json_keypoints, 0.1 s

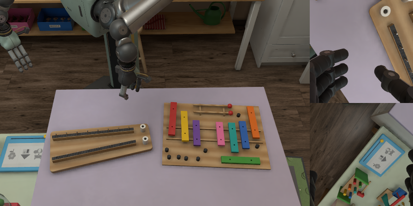R 483 40 205, 0 0 -100, 0 100 0, 126, tips 0 -75 145, 23 74 147, 0 74 147, -23 74 147. L 235 521 191, -1 -4 -100, 93 36 -3, 38, tips 0 28 145, 23 -27 147, 0 -27 147, -23 -27 147. Base. Camera 750 1221 1210, -43 -45 -79, -73 68 1
{"right": {"points": [483.7, 40.0, 324.7, 483.4, -33.2, 204.8, 483.5, 112.9, 204.6], "thumb": [0.0, -75.3, 145.1], "index": [23.0, 73.6, 146.7], "middle": [0.0, 73.6, 146.7], "ring": [-23.0, 73.6, 146.7]}, "left": {"points": [236.4, 525.9, 310.8, 261.6, 531.4, 190.1, 207.7, 510.4, 191.8], "thumb": [0.0, 28.4, 145.0], "index": [23.0, -27.2, 146.5], "middle": [0.0, -27.2, 146.5], "ring": [-23.0, -27.2, 146.5]}, "base": [0.0, 0.0, 0.000]}

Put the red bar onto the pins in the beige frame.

{"right": {"points": [483.7, 40.1, 324.3, 483.5, -33.1, 204.4, 483.6, 113.0, 204.2]}, "left": {"points": [225.2, 536.7, 305.8, 249.3, 546.1, 185.1, 198.9, 516.6, 186.8], "thumb": [0.0, 28.6, 145.1], "index": [23.0, -26.5, 146.9], "middle": [0.0, -26.5, 146.9], "ring": [-23.0, -26.5, 146.9]}, "base": [-0.2, 0.1, 0.000]}
